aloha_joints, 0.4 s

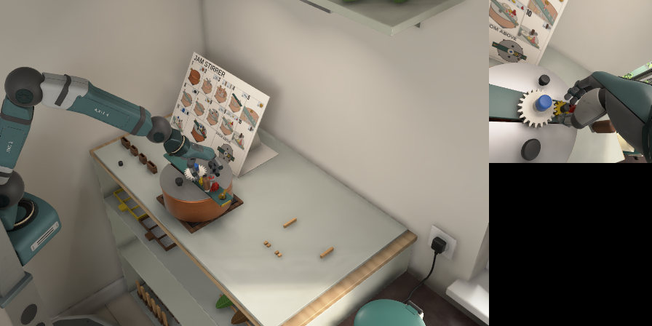R joints 51 20 108 14 0, 427 -436 160, 1 -2 -100, 62 -78 2, 32, tips 15 23 125, 24 70 126, 6 71 125. Torso joints 625. Base. Camera -647 -1158 1270, 68 37 -64, 45 -89 -4
[0.897, 0.343, 1.890, 0.243, 0.000, 0.33, 0.015, 0.023, 0.125, 0.024, 0.070, 0.126, 0.006, 0.071, 0.125, 0.625, 0.000, 0.000, 0.000]

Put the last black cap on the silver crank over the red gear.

[0.869, 0.263, 1.908, 0.306, 0.002, 0.33, 0.015, 0.023, 0.125, 0.024, 0.071, 0.126, 0.006, 0.070, 0.125, 0.625, 0.000, 0.000, 0.000]
